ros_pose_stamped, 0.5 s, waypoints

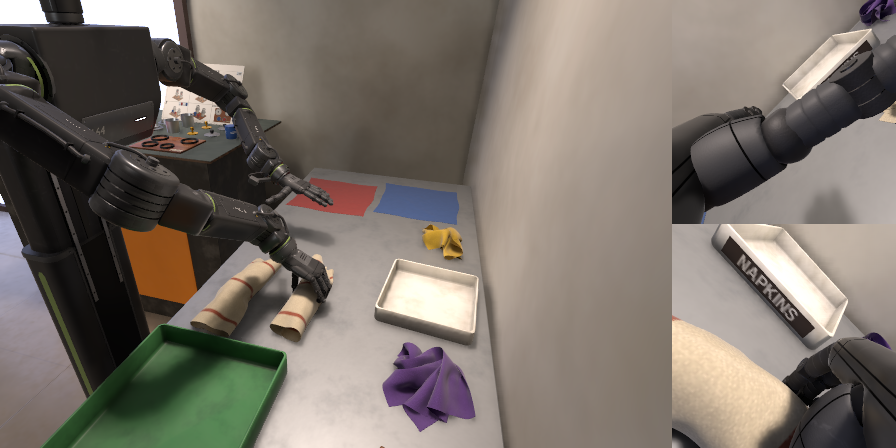R 538 13 829, 9 0 -100, 100 4 9, 52, tips 15 -4 104, 17 61 106, 3 60 106, -11 60 103, -23 74 92. L 426 280 892, 31 -6 -95, -94 16 -31, 81, tips 102 -1 26, 23 -121 81, 4 -129 85, -14 -120 84, -32 -103 72. Base. Camera 755 -643 1383, -22 85 -48, 97 26 3
right_pose: {position: {x: 0.5383, y: 0.0132, z: 0.8290}, orientation: {x: 0.693, y: 0.719, z: 0.030, w: 0.030}}
right_gripper: {position: 0.0519}
right_thumb: {thumb_x: 0.0146, thumb_y: -0.0039, thumb_z: 0.1040}
right_index: {index_x: 0.0171, index_y: 0.0607, index_z: 0.1056}
right_middle: {middle_x: 0.0025, middle_y: 0.0605, middle_z: 0.1057}
right_ring: {ring_x: -0.0111, ring_y: 0.0599, ring_z: 0.1029}
right_little: {little_x: -0.0232, little_y: 0.0736, little_z: 0.0922}
left_pose: {position: {x: 0.4255, y: 0.2797, z: 0.8917}, orientation: {x: -0.636, y: 0.755, z: -0.122, w: 0.100}}
left_gripper: {position: 0.0806}
left_thumb: {thumb_x: 0.1023, thumb_y: -0.0005, thumb_z: 0.0263}
left_index: {index_x: 0.0226, index_y: -0.1208, index_z: 0.0814}
left_middle: {middle_x: 0.0037, middle_y: -0.1290, middle_z: 0.0854}
left_ring: {ring_x: -0.0145, ring_y: -0.1199, ring_z: 0.0837}
left_little: {little_x: -0.0322, little_y: -0.1033, little_z: 0.0715}
base: {forward: 0.0000, left: 0.0000, turn_left: 0.000}

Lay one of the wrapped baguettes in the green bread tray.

right_pose: {position: {x: 0.5379, y: 0.0125, z: 0.8561}, orientation: {x: 0.693, y: 0.719, z: 0.031, w: 0.030}}
right_gripper: {position: 0.0370}
right_thumb: {thumb_x: 0.0138, thumb_y: 0.0174, thumb_z: 0.1048}
right_index: {index_x: 0.0169, index_y: 0.0510, index_z: 0.1036}
right_middle: {middle_x: 0.0031, middle_y: 0.0544, middle_z: 0.1045}
right_ring: {ring_x: -0.0108, ring_y: 0.0556, ring_z: 0.1019}
right_little: {little_x: -0.0233, little_y: 0.0751, little_z: 0.0914}
left_pose: {position: {x: 0.4256, y: 0.2797, z: 0.8917}, orientation: {x: -0.635, y: 0.756, z: -0.122, w: 0.100}}
left_thumb: {thumb_x: 0.1022, thumb_y: -0.0003, thumb_z: 0.0268}
left_index: {index_x: 0.0226, index_y: -0.1207, index_z: 0.0817}
left_middle: {middle_x: 0.0037, middle_y: -0.1284, middle_z: 0.0858}
left_ring: {ring_x: -0.0145, ring_y: -0.1198, ring_z: 0.0838}
left_little: {little_x: -0.0322, little_y: -0.1032, little_z: 0.0716}
base: {forward: 0.0000, left: -0.0001, turn_left: 0.000}
